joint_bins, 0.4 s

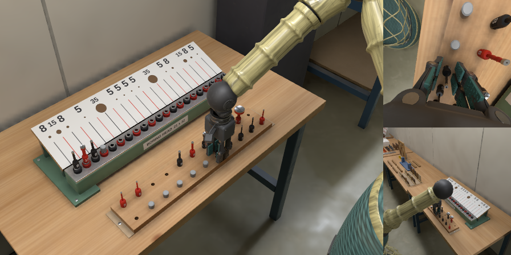R joints 137 37 31 122 -67 -52 -18, 618 -210 47, 0 0 -100, 97 -24 0, 30. Torso joints 521. Base. Camera 220 600 1043, 37 -61 -70, -85 -53 0

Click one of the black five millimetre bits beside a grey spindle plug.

127 127 128 128 127 129 129 69 128 128 128 128
